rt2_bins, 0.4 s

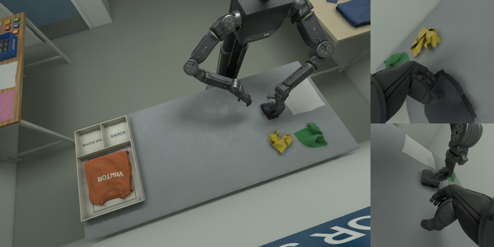R 405 -141 101, 0 0 -100, 54 84 0, 46, tips 13 11 104, 18 69 106, 3 68 105, -10 69 102, -23 71 92. L 517 46 53, -24 -3 -97, -97 -9 24, 34, tips 13 -16 105, 18 -62 106, 3 -62 105, -11 -63 102, -23 -64 91. Base. Camera 857 -624 1187, -36 3 -93, 27 96 -7

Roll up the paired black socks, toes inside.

0 128 128 128 128 128 128 110 128 128 128 128 128 128 128 128 128 128 128 128 128 128 128 129 128 128 129 116 127 150 128 128 128 128 128 128 128 128 128 128 128 128 128 128 128 128 128 128
